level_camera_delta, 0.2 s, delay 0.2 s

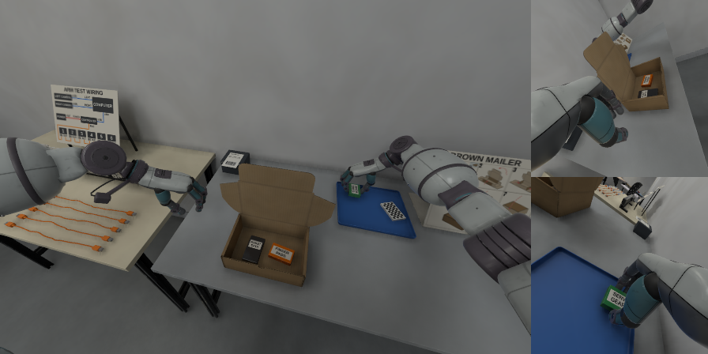R 400 617 615, -3 100 1, -96 -3 29, 43, tips 21 21 153, 30 84 154, 6 85 154. L -242 477 391, 13 99 3, -95 13 -27, 32, tips 21 -32 153, 30 -84 155, 6 -85 154. Base. Camera 654, 0 66 75, 100 0 0

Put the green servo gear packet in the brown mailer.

R498430490500500500485t501516498i500491498m500496499 L500500500500500500499t500500501i500500499 B500500500
